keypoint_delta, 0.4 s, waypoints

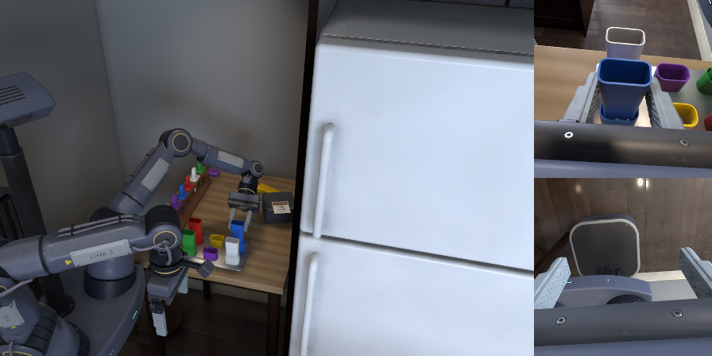R -182 783 685, 0 100 0, -21 0 -98, 110. L -71 1007 1248, -19 50 -84, -98 0 22, 45. Base. Camera 1114, 2 54 84, 100 -3 0

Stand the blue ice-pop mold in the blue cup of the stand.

R500500500500500500500500500 L500522500504502500496502502 B500500500
